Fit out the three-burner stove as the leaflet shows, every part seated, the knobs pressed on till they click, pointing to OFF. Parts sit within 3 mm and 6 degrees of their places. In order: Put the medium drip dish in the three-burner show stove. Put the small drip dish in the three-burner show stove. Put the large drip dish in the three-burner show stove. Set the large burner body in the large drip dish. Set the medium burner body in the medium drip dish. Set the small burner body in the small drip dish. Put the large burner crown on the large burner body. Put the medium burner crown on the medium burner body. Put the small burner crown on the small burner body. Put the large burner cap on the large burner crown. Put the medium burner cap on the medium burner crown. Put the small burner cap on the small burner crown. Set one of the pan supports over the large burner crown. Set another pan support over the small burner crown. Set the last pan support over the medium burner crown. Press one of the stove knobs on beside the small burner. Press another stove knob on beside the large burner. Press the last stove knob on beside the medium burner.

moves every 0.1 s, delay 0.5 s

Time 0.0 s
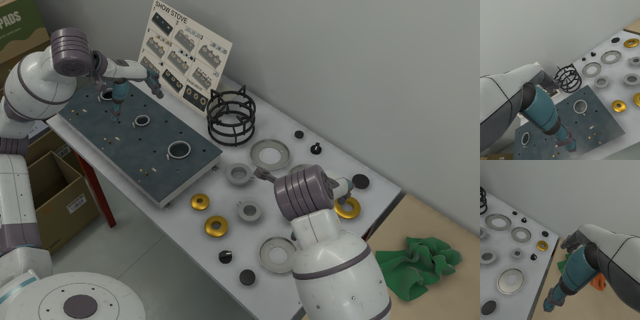C551 R542708378500600500571500570119t521486652i530630654m506630655e558718271 L429707465501600500429500430119t521514652i530370654m506370654e330734454

hold
R500498500 L500498500
R499494499e502503507 L499494499e506500503
R499488499e503502511 L499488499e510498505
R499483499e501497512 L499483499e510492504
R499478499e499491511 L499478499e510487502
R499474499500500499500e498489512 L499474498e513485502
R499475500e497486509 L500475499501500500500e510484502
R500478500e497485506 L500478500e506483500
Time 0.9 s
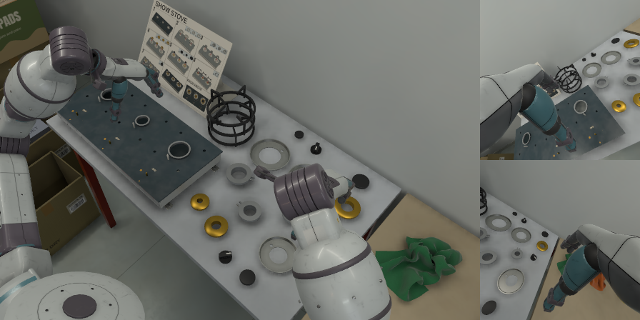C551 R542705378500600500571500570119t521486652i530630654m506630655e558718273 L429704464501600500429501430119t521514652i530370654m506370654e333734455

R500479500e497484505 L500479500e505483499
R500480499e497485504 L500481500500500500500e504483499
R500480500e497485504 L500480500e504483499
R500481500e497485503 L500480500e503483499
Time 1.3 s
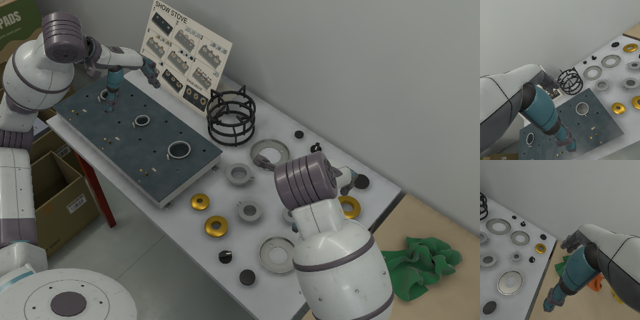C551 R542695377501600500571499570119t521486652i530630654m506630655e557714278 L428694464501600500429501430119t521514652i530370654m506370654e337728455

R500481501e497484503 L500480500e503482499
R500479500e497483502 L500480500e503481498
R500479500e497483503 L500480500e503481498
R500479500e497483503 L500479500e502480498
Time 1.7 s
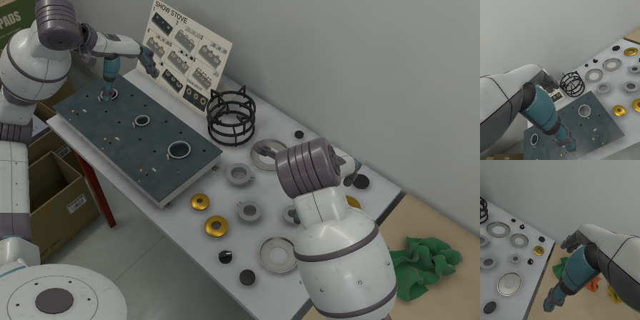C551 R542686377501600500571499570119t521486652i530630654m506630655e556707279 L428686464501600501429501430119t521514652i530370654m506370654e338721455

R500479501e497482503 L501478501e501478498
R500476501e496481503 L501476501e502477498
R500480500e497483502 L501480500e501480498
R501480500e497482501 L500480500e501480498
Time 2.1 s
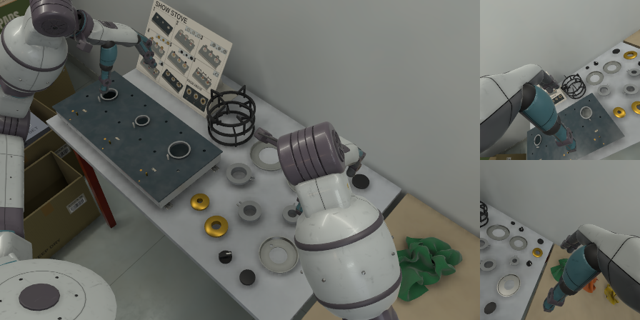C551 R542677377501600500571499570119t521486652i530630654m506630655e555701281 L428677464501600501429501430119t521514652i530370654m506370654e340713454

R501480500e497481500 L500480500e500480498
R501479501e497481501 L500480500e500480498
R500479500e497480501 L500479500e500479498
R500478501e497479500 L500477501e501477498
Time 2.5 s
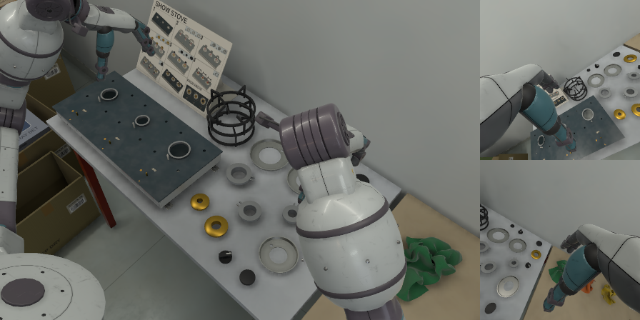C551 R542669378501600500571499570119t521486652i530630654m506630655e553693282 L428668464501600501429501430119t521514652i530370654m506370654e341704453

R500478501e497479500 L501477501e501477498
R501481501e497480500 L501481501e500479498
R501485501500500501500e498484499 L501485501e499484499
R501491501e500489498 L501491501499500500500e497488498
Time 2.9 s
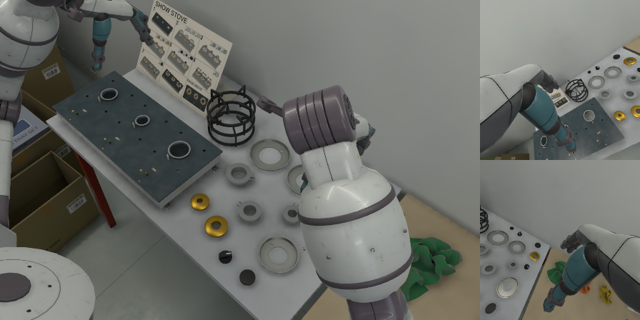C551 R542660378501600500571499570119t521486652i530630654m506630655e552685282 L428659464501600501429501430119t521514652i530370654m506370654e341696453

hold
hold
R501501500
hold
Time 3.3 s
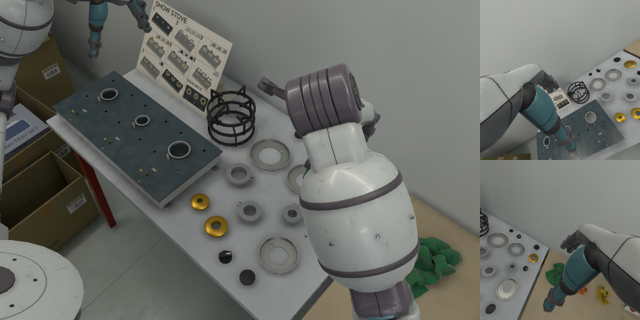C551 R542652378501600500571500570119t521486652i530630654m506630655e551677282 L428651464501600501429501430119t521514652i530370654m506370654e341688452

hold
hold
B507499495
B521496485
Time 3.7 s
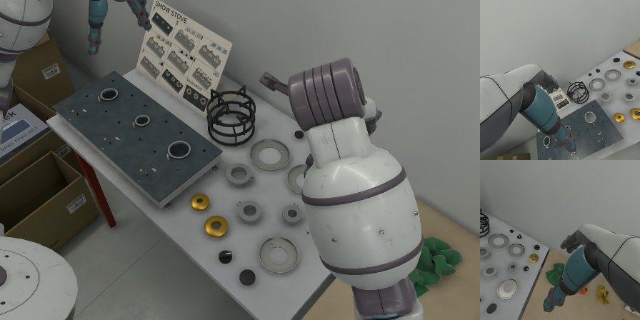C551 R542651378500600500571500570119t521486652i530630654m506630655e551676282 L429651465501600500429500430119t521514652i530370654m506370654e340686452

L503501501500500501500 B537493474
B545491468
B542491470
B530493479
hold
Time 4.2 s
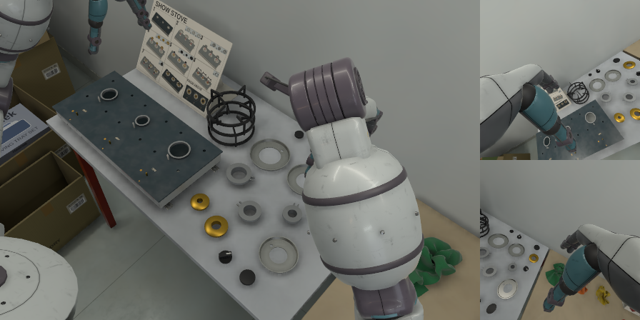C551 R543650377501600500572500569119t521486652i530630654m506630655e554676281 L430650465502600500428501430119t521514652i530370654m506370654e345686454

L486493495
hold
hold
hold
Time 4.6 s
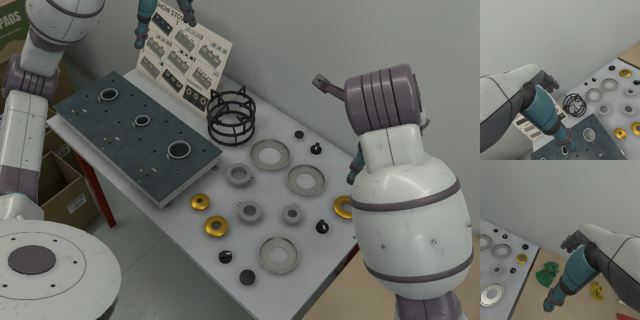C551 R569653374499600500578501563119t521486652i530630654m506630655e567676276 L464652471500600499423499437119t521514652i530370654m506370654e374686466

hold
hold
hold
hold
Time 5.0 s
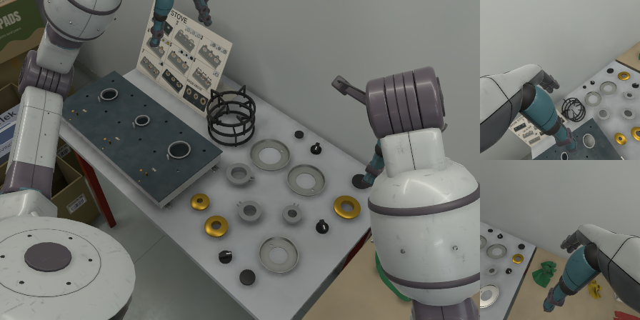C551 R566650372501600500578499563119t521486652i530630654m506630655e567676276 L461650469501600500422501437119t521514652i530370654m506370654e374686466

hold
hold
Lt500502500i500497499m500499500
Lt500511496i500489495m500492496
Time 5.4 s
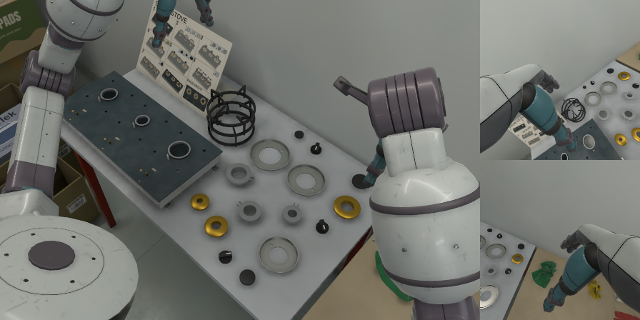C551 R569652373500600500578500563119t521486652i530630654m506630655e568676276 L465651470500600500422500437119t521514652i530370654m506370654e374686466

Lt500520489i500480488m500487491
Lt500525483i500476482m500477483
Lt501520484i500480481m500477482
Lt499510489m500485487
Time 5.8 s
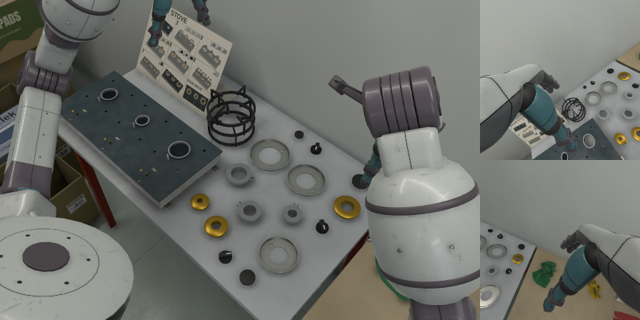C551 R568651373500600500578500563119t521486652i530630654m506630655e568676276 L463651470501600500422500437119t521514652i530370654m506370654e374686466

Lt500504495m500493493
Lt499502497
Lt500495503i500500501m500501501
L505497500500499500500t500492508i500504504m500505505
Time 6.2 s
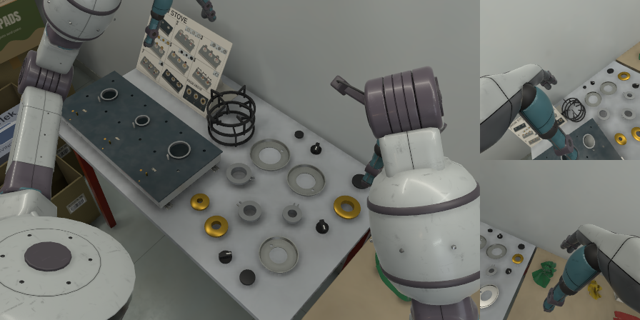C551 R568651373500600500578500563119t521486652i530630654m506630655e568676276 L463650470501600500422500437119t522537639i530349640m506351642e374686466

L512495499500497500500t500489510i500508508m500508508e506490499
L529502498501493500500t500495505i500506505e504481497
L545513497502488500500t500497502i500506505m500505504e504474495
L555525496502486500500i500505505m500505504e508473494
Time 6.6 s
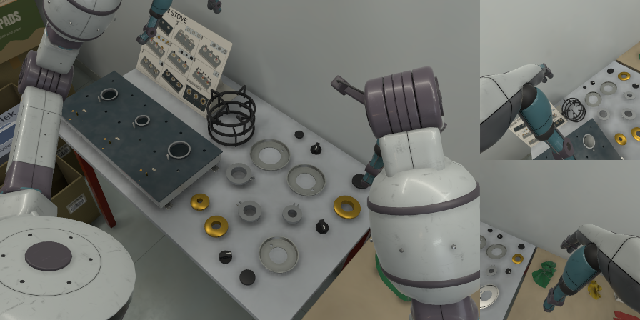C551 R568651373500600500578500563119t521486652i530630654m506630655e568676276 L464651470500600500422500437119t521544631i530341631m506340632e374686466

L558532497501485500500i500504504e519481496
L557538498501486500500i500501500m500501500e530494499
L555542498502486499500t500496503i500505502m500502501e538504501
L553545497502487499500t500501499i500501500m500500501e533499499
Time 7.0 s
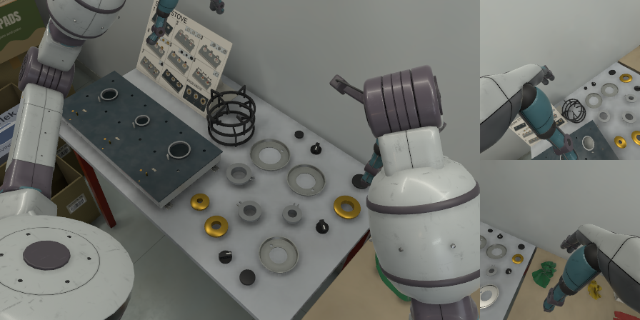C551 R568651373500600500578500563119t521486652i530630654m506630655e568676276 L471651470500600500427500432119t521534640i530347637m506348639e377679465

L551547497502487500500t500501500m500499500e532496497
L548548497502487500500t500495502i500504502m500503501e535501497
L547550496502488500500t500499500i500499500m500500499e539512498
L546553497501489499500t500501499e540514497
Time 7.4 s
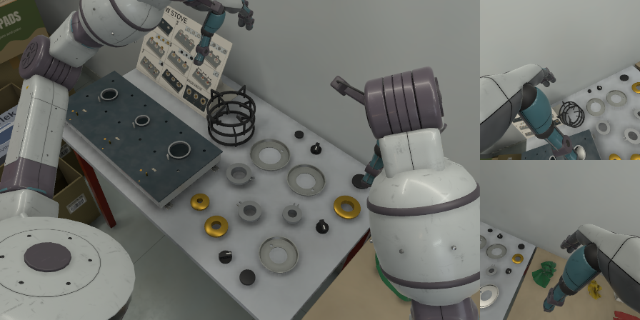C551 R568651372500600500578500563119t521486652i530630654m506630655e568676276 L494664468499600501442500418119t521533640i530352641m506352642e388674464

L544556498501489500500m500498500
L540556498501490500500
L537557497502491500500e535521495
L534559498502491500500e533521494
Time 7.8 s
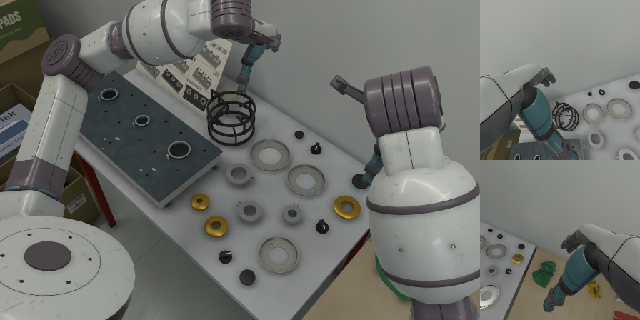C551 R568651373500600500578500563119t521486652i530630654m506630655e567676276 L515683467498600503459502409119t521530642i530355643m506353643e403675462

L532560498501492500500e532525494
L530562498501493500500e530528493
L527564498501493500500e526530493
L524564498501494500500e525529492
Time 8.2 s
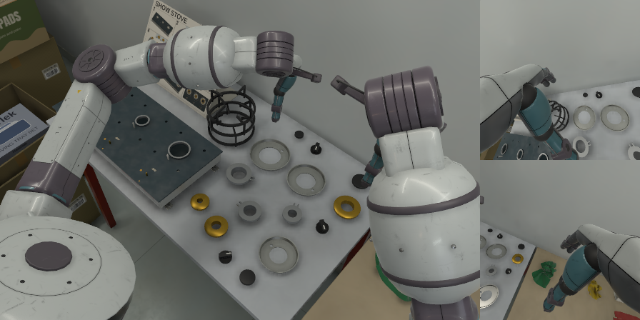C551 R568651373500600500578500563119t521486652i530630654m506630655e568676276 L532705467497600503473502404119t521532641i530352642m506351643e419683461

L520564499501495499500e520530493
L517565499501496499500e517530493
L513567499500497500500e515532493
L511563499500498500500e513530493
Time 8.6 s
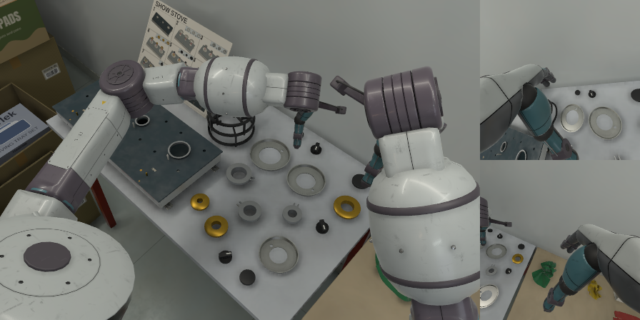C551 R568651373500600500578500563119t521486652i530630654m506630655e568676276 L545730466495600504484503401119t521533641i530352642m506351643e432693457

L507557500501498499500e507528495
L504545499e505523496
L501534499e501518498
L500525500e502514498
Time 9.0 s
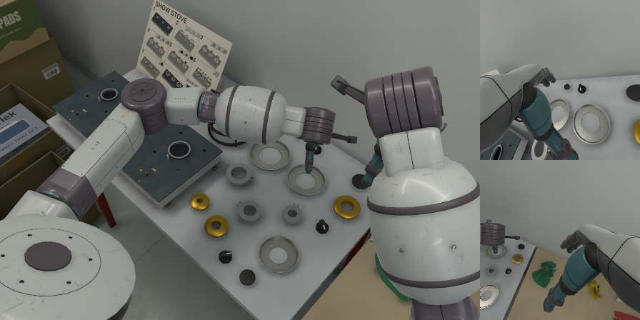C551 R568651373500600500578500563119t521486652i530630654m506630655e568676276 L554757466495600504492504400119t521533641i530352642m506351643e441706454

L500521500500500500500e502510498
L501512500
hold
hold
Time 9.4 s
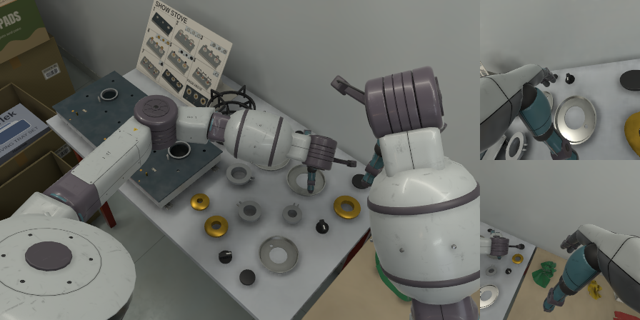C551 R568651373500600500578500563119t521486652i530630654m506630655e568676276 L556779465495600505494504400119t521533641i530352642m506351643e444715452

hold
L499508500t500499501i500501501m500502501
L499516501t500496502i500504503m500505503
L500519501t500495503i500505504m500506504
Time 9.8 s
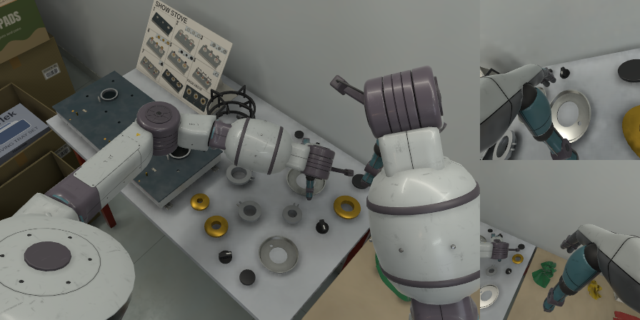C551 R568651373500600500578500563119t521486652i530630654m506630655e568676276 L557786465495600505494504400119t521533641i530352642m506351643e444718451

L501514500i500506504m500505504
L500508499i500506504m500505504
Lt501498501i500506503m500505503
Lt500498501i500505503m500506503
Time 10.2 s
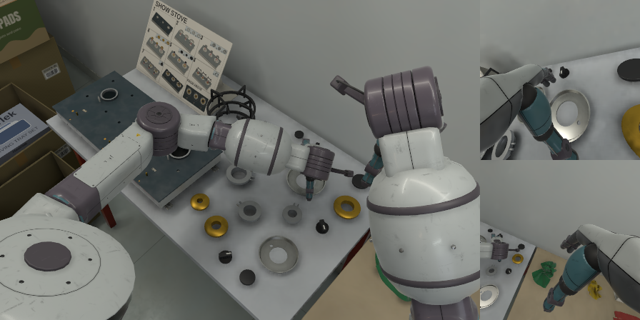C551 R568651373500600500578500563119t521486652i530630654m506630655e568676276 L556788465495600505494504400119t521532641i530353642m506352643e444720451

Lt500496502i500504503m500505503
Lt500496503i500503503m500504503
Li500505503m500504503
Lt500496503i500508504m500505503
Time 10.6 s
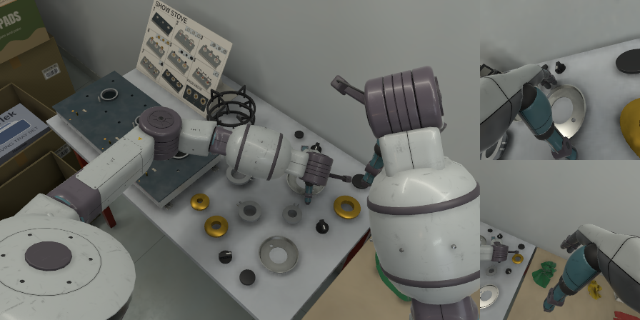C551 R568651373500600500578500563119t521486652i530630654m506630655e568676276 L556793465495600505494504400119t521527644i530360648m506359649e444722451

Lt500494504i500507503m500506502
Lt500493504i500502501m500507501
Lt500491503m500506500
Lt500495502m500505500
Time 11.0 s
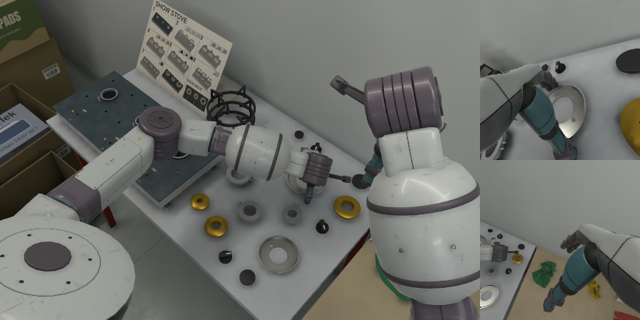C551 R568651373500600500578500563119t521486652i530630654m506630655e568676276 L556793465495600505494504400119t521524646i530365651m506365652e444722451

Lt500491503i500503501m500501500
Lt500483506i500508503m500504501
Lt500475506i500513503m500507501
Lt499492502i501495498m500508500
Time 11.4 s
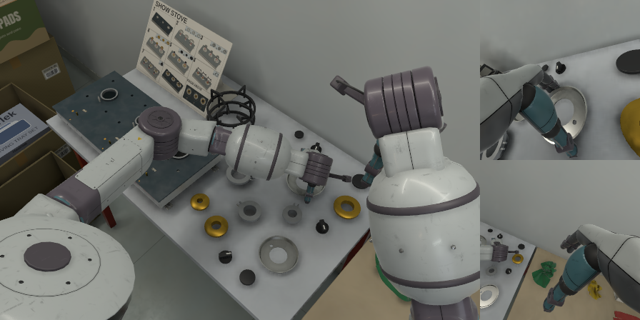C551 R568651373500600500578500563119t521486652i530630654m506630655e568676276 L556792465495600504494504400119t521521649i530370654m506371654e444722451

Lt500492502i501501500m500511501
Lt501490502i501504501
Lt503485504i500507502
Lt505480505i500509502
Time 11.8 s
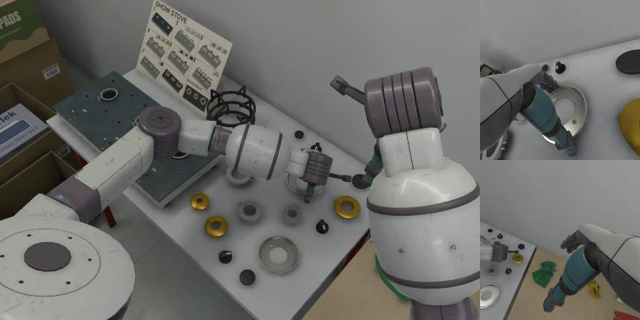C551 R568651373500600500578500563119t521486652i530630654m506630655e568676276 L556792465495600504494504400119t521518650i530371654m506372654e444722451

Lt505479505i500511503
hold
hold
hold
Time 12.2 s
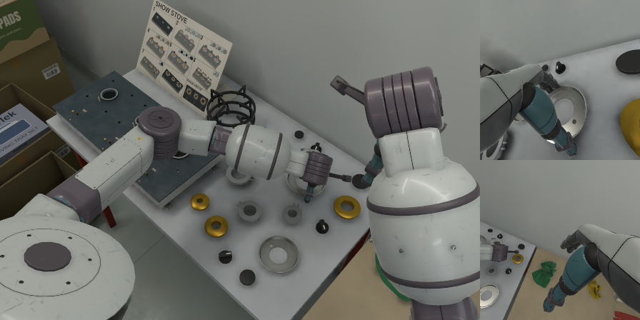C551 R568651373500600500578500563119t521486652i530630654m506630655e568676276 L556792465495600504494504400119t522518650i531371653m506373654e444722451

hold
L501502501
L501501501
L501499501
L500496500
L500492500
L500489500
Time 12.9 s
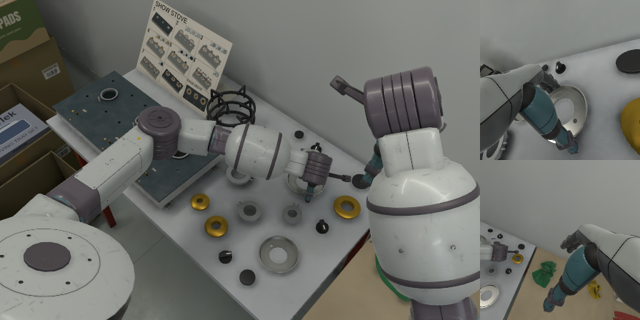C551 R568651373500600500578500563119t521486652i530630654m506630655e568676276 L556792465495600504493504400119t524518650i531372654m506373654e444722451

L500487500e500491501
L500488500e500491501
L500491500
hold
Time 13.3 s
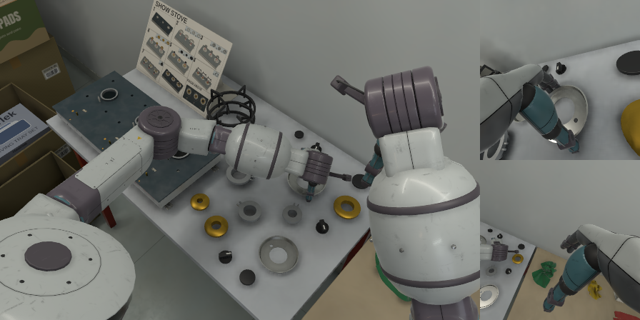C551 R568651373500600500578500563119t521486652i530630654m506630655e568676276 L556791466495600504494504400119t526517651i531371654m506373654e444721451

hold
hold
L500491500
L498480501
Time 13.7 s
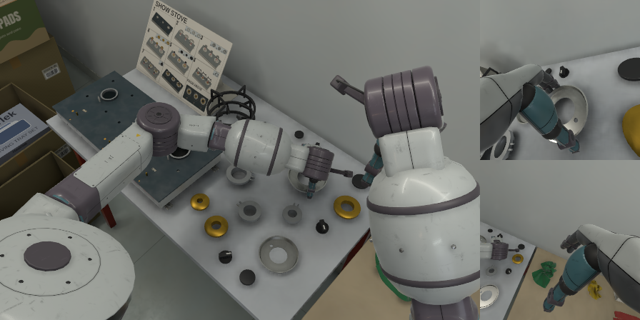C551 R568651373500600500578500563119t521486652i530630654m506630655e568676276 L556786466495600505494504400119t526517651i531371654m506373654e444718452

L490464505500502500500e487481509
L480454510500504500500e475475515
L467449517500506500500e459474521
L457455521499508500500e448477523
L449462525499510500500e438481523
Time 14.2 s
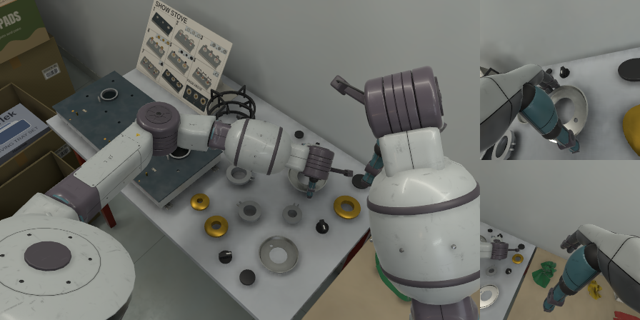C551 R568651373500600500578500563119t521486652i530630654m506630655e568676276 L556784466495600505494504400119t526517651i531371654m506373654e443717452

L446467526499511500500e434485520
L443473527499511501500e429490517
L441477528499511501500e429490512
L440481529499512500500e425494508
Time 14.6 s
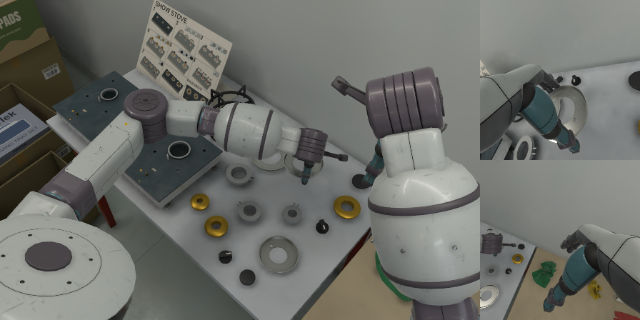C551 R568651373500600500578500563119t521486652i530630654m506630655e568676276 L547766470496600505487505401119t527517651i531371654m506373654e428707460

L440481530499512500500e426494503
L438488529499512501500e428501499
L440486530499512500500e427498494
L439491529499512500500
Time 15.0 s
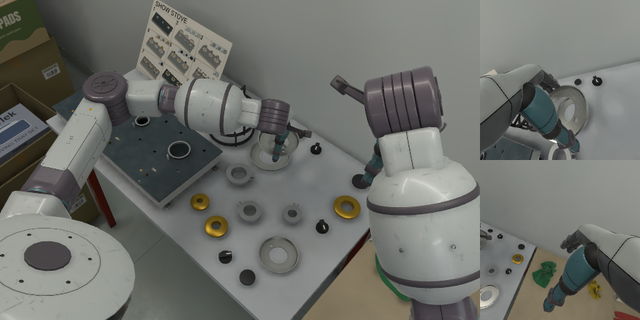C551 R568651373500600500578500563119t521486652i530630654m506630655e568676276 L524753481497600506472505404119t527517651i531371654m506373654e400702467

L439490530499512500500
L438495529499512500500
L438494530499512500500
L438496530499512500500
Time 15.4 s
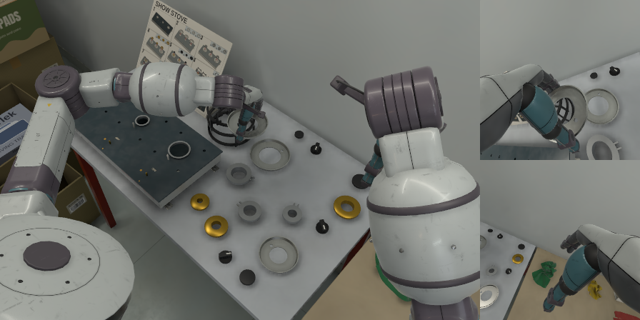C551 R568651373500600500578500563119t521486652i530630654m506630655e568676276 L500746493497600506456504410119t527517651i531371654m506373654e370701467

L438498530499512500500
L439499530499512500500
L439500530499512500500
L439501529499512500500
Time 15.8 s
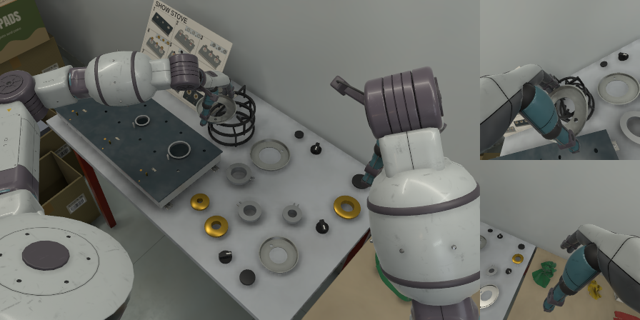C551 R568651373500600500578500563119t521486652i530630654m506630655e568676275 L475743505498600506441504420119t527517651i531371654m506373654e343702460

L438504529499512500500e468504479
L438505529500512500500e473504481
L439507530500512500500e477503484
L440508530499512500500e482501487
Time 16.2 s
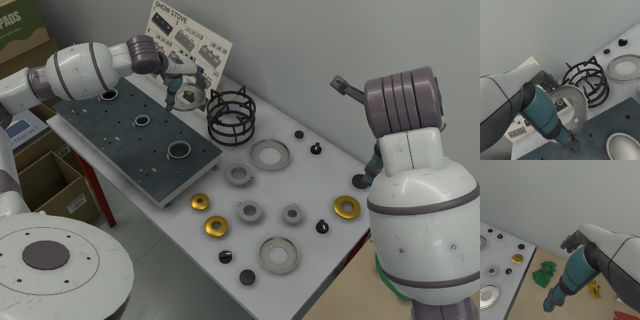C551 R568651373500600500578500563119t521486652i530630654m506630655e568676275 L449742517499600506427503431119t527517651i531371654m505373654e324703451

L439512529499512500500e487502491
L440515528499512500500e491502494
L442518528500512501500e496502497
L445524526500511501500e500501501
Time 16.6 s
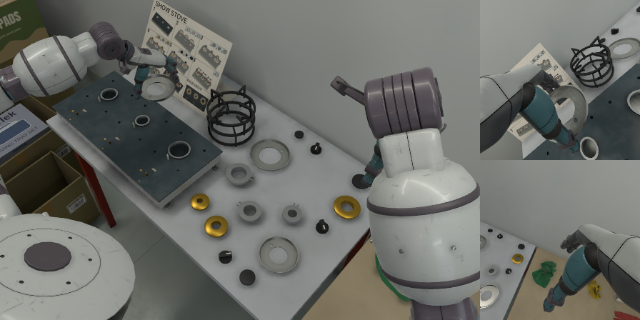C551 R568651373500600500578500563119t521486652i530630654m506630655e568676276 L424744529500600506416503445119t527517651i531371654m506373654e312704443

L451528524500510501500e504501503
L463529518500507501500e505501505
L476527512500505501500e505502504
L487524506
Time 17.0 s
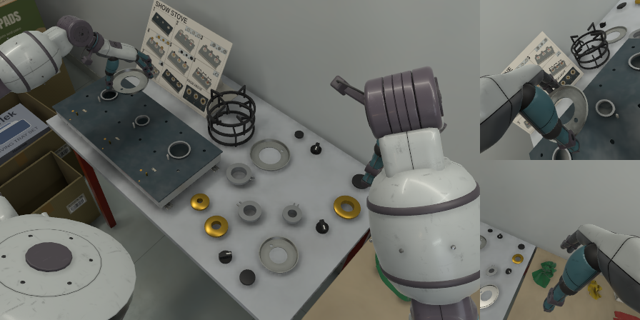C551 R568651373500600500578500563119t521486652i530630654m506630655e568676276 L399749541502600505408504461119t527517651i531371654m505373654e308705440

L494518503
L498511501
hold
hold
